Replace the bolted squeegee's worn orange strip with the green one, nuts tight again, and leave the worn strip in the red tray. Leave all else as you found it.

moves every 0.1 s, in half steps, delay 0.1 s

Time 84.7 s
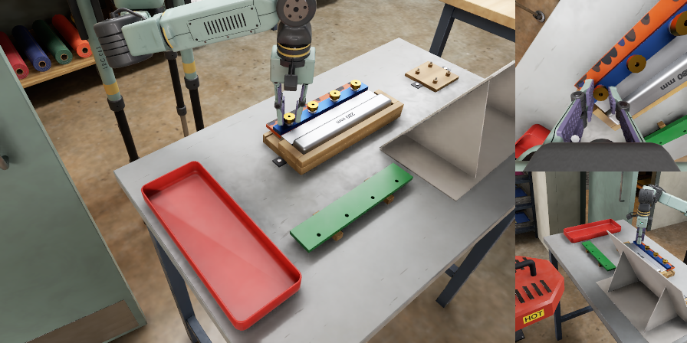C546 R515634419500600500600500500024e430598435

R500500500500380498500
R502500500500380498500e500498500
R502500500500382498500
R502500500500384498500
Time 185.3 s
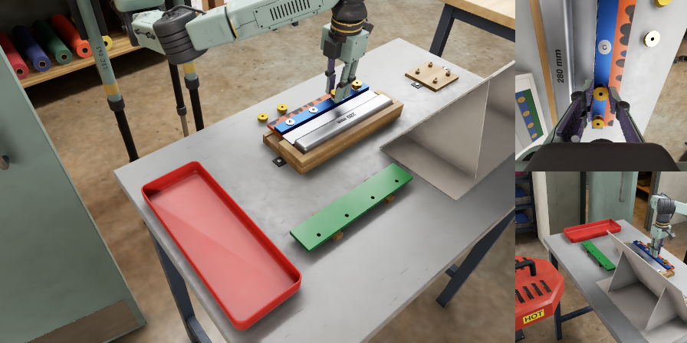C546 R543633440500600500426500567023e458601444

R500500502500386500500
R500500502500384500500
R500500502500382500500
R500500502500384500500e500498500
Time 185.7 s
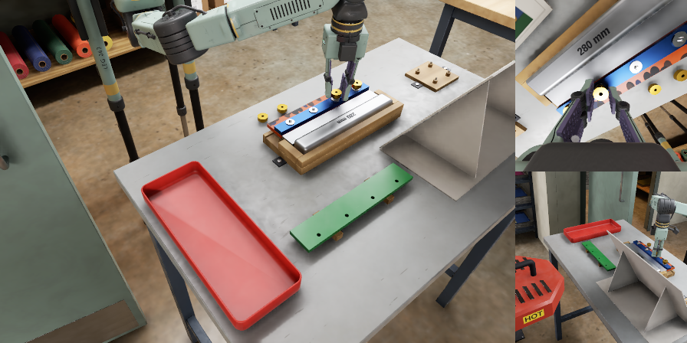C546 R543633440500600500401500485023e458601444

R500500502502382500500e496490501
R500500502500384500500
R500500502500382500500
R498500502500410500500
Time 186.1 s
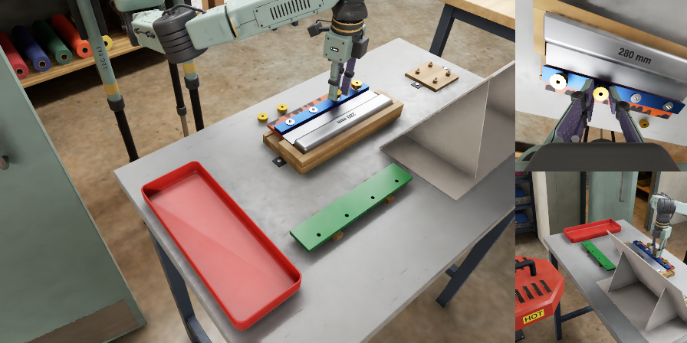C546 R543633440500600500449500414023e458601444

R498500502500454500500
hold
hold
R500500502500500502510
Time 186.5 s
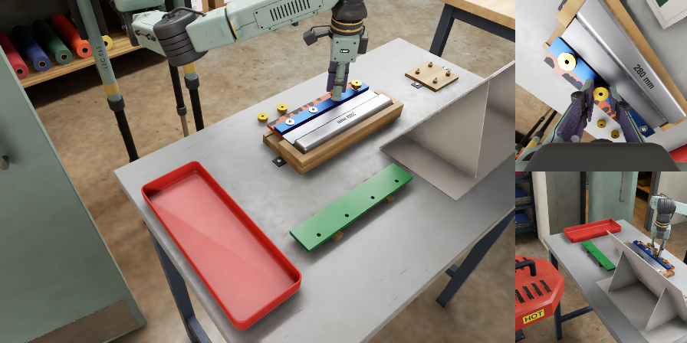C546 R543633440501600500488500401023e458602443

R500500500500500502509
hold
hold
R500500500500506500500
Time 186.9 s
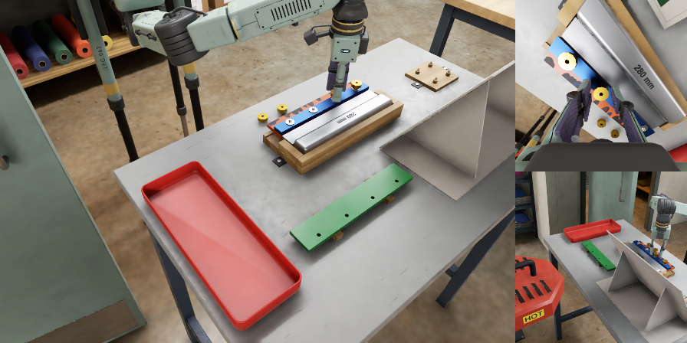C546 R543633440500600500488500401033e458602444

R500500500500536500500
R500500500500568500500
R500500500500596500500
R500500500500612500500
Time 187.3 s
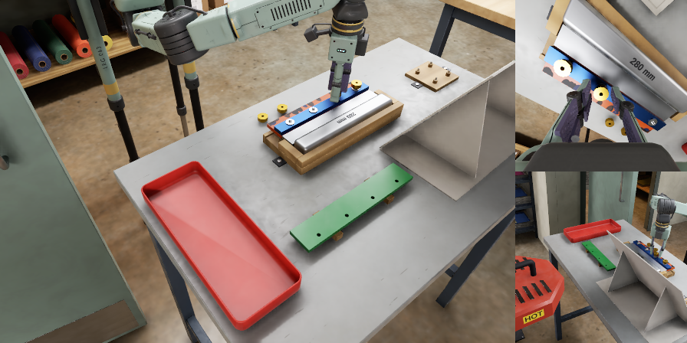C546 R543633440500600500463500407033e458601444

R498500500500616500500
R500500500500618500500
R500500500500620500500
R500500502500620498500
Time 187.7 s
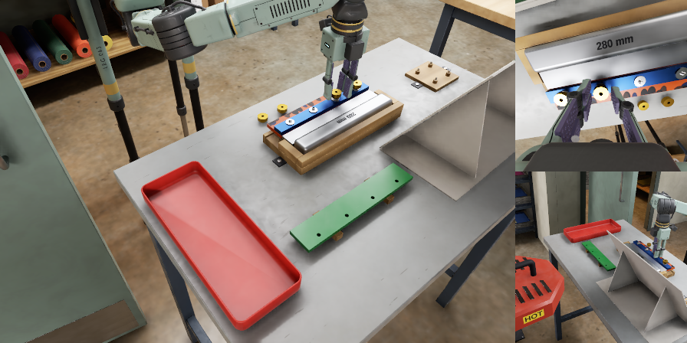C546 R543633440500600500405500468033e457599444

R500500500500618500500
R500500500500618500500
R500498500500618500500
R498500500500610500500
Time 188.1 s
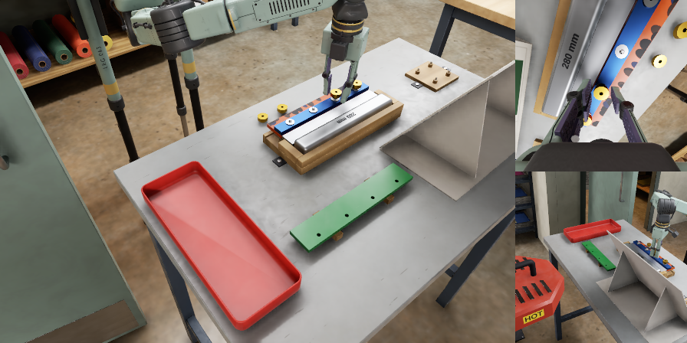C546 R543633440500600500416500554033e457596445

R500500500500570500500
hold
R500500500500504498500
hold
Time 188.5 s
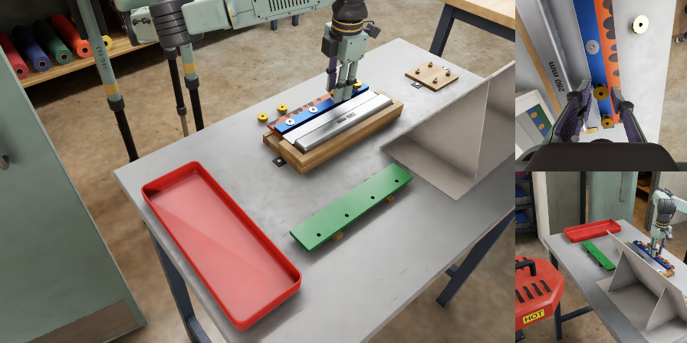C546 R543633441500600500455500589033e456594446

hold
R500500500500500500482
hold
hold
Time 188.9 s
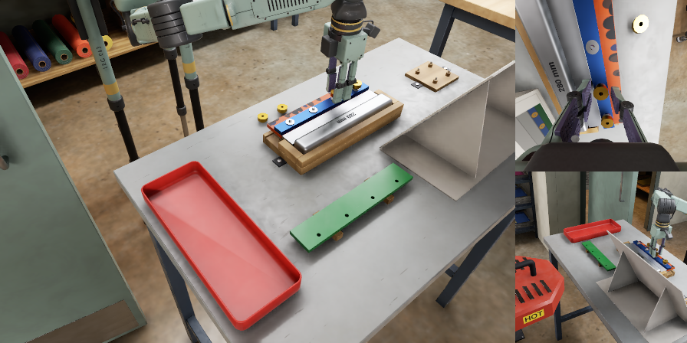C546 R543633441500600500455501590032e455594445

hold
hold
hold
hold
